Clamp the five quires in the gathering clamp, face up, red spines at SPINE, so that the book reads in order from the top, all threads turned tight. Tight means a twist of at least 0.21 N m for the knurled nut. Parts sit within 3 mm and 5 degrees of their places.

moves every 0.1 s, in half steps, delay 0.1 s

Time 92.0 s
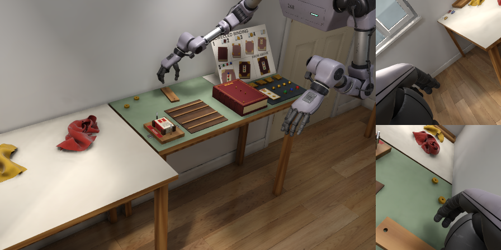C533 R485738720500600500410500457062t515508624i524585626m505585625r489540566l473538560e577658757 L607689551500600500581500559096t515512623i526395624m505394625r484394622l460398603e682678610

R501526503
hold
hold
hold
hold
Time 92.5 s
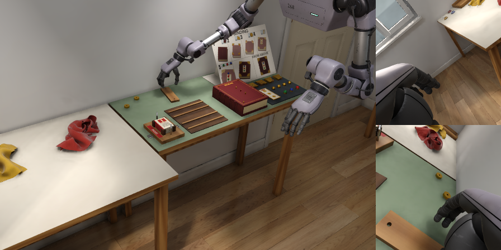C533 R485741721501600500410501457062t515508624i524585626m505585625r489540566l473538560e577660755 L607690551500600500581500559096t515512623i526395624m505394625r484394622l460398603e682678610

R498518492
R498536484
R498548477
R497550479501500498500
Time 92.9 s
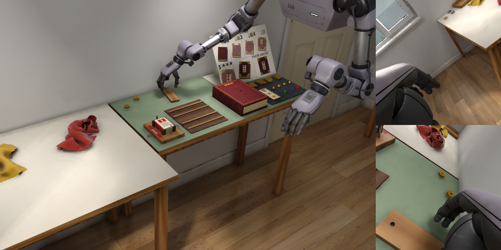C533 R485747718501600500410501457062t515508624i524585626m505585625r489540566l473538560e577664748 L607689551500600500581500559096t515512623i526395624m505394625r484394622l460398603e682678610

R498540484
R498526492
R500512500
hold
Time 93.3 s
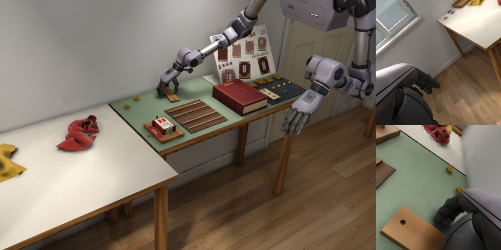C533 R485753716502600500410502457062t515508624i524585626m505585625r489540566l473538560e576668742 L607689551500600500581500559096t515512623i526395624m505394625r484394622l460398603e682678610

Rm500501500
hold
Ri500501499
R500488500
R501474503
R501458513502500501500
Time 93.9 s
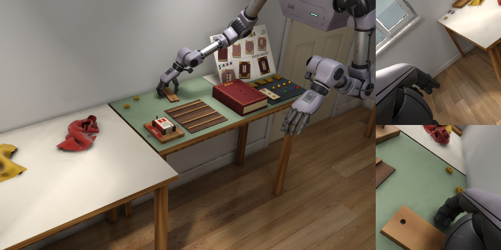C533 R485752716502600501410502457063t515508624i524586625m505586625r489540566l473538560e577667744 L607689551500600500581500559096t515512623i526395624m505394625r484394622l460398603e682678610

R503450521501502503500
R504456522i500500501
R504470519499500502500
R502484511
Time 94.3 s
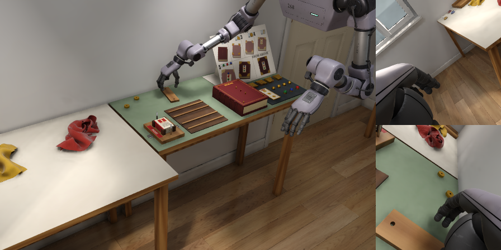C533 R485744719500600501409501458063t515508624i524586625m505586625r489540566l473538560e578662752 L607690551500600500581500559096t515512623i526395624m505394625r484394622l460398603e682678610

hold
hold
R501516491
R502532482497500501500
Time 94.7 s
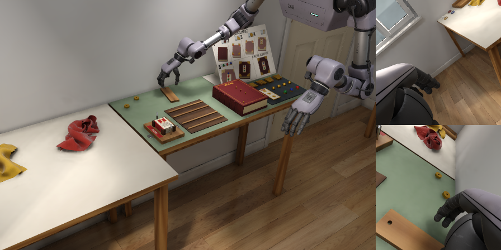C533 R486742721500600501409500458063t515508624i524586626m505586625r489540566l473538560e578661754 L607689551500600500581500559096t515512623i526395624m505394625r484394622l460398603e682678610

R503546478
R501548484
R500538493
R499526497
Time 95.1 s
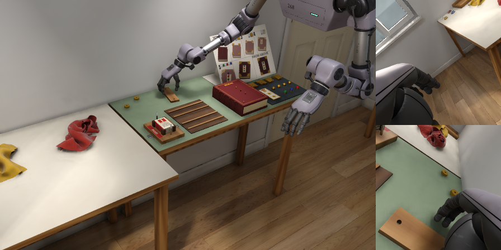C533 R486750717500600499409499458063t515508624i524586626m505586625r489540566l473538560e578666747 L607689551500600500581500559096t515512623i526395624m505394625r484394622l460398603e682678610

R500512500
hold
hold
R500500500t500502500m500498500
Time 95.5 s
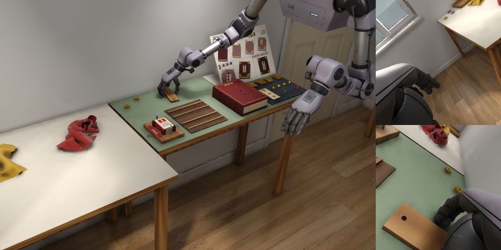C533 R486753717499600499409499458063t515508624i524586626m505586625r489540566l473538560e578667744 L607689551500600500581500559096t515512623i526395624m505394625r484394622l460398603e682678610

R500502500t500505500i500496500m500495500
hold
Rt500504500m500495500
Rt500504500i500496500m500495500
Rt500504500i500496500m500495500
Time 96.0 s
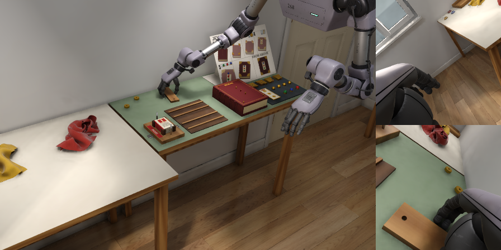C533 R486754717499600499409499458054t515513624i524582626m505581625r489540566l473538560e578667744 L607689551500600500581500559096t515512623i526395624m505394625r484394622l460398603e682678610

Rt500504500i500495500m500495500
Rt500504500i499495500m500495500
Rt500499500i499494500m500501500
Ri499494500m500501500
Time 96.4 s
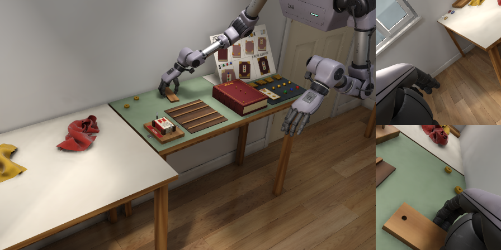C533 R486754717499600500409499458046t515515625i523577626m505576625r489540566l473538560e578667744 L607689551500600500581500559096t515512623i526395624m505394625r484394622l460398603e682678610

Rt500505499i500497499m500497499
R502498501t501518497i500494498m500491498r500500498l500500498
R501488498t502529494i499489497m500487496r500500497
R498476492500498500500t503530493i499486497m500486496l500500497
